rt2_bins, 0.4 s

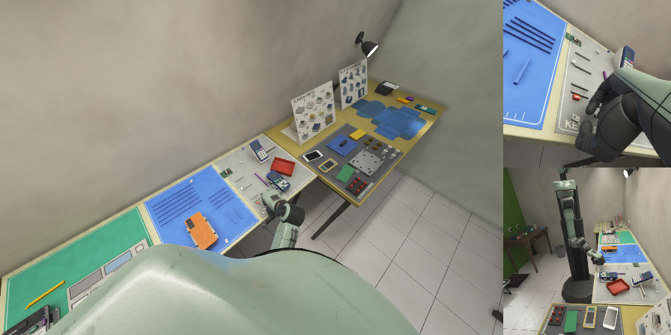R 415 225 24, 5 7 -100, 50 86 9, 5, tips 22 39 129, 24 73 131, 8 53 90, -13 48 79. Base. Head 40 52. Camera 88 49 805, 47 40 -78, 64 -76 0

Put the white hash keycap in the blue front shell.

0 126 128 125 128 128 128 243 128 128 128 128 128 128 128 128 128 128 128 128 128 128 128 128 128
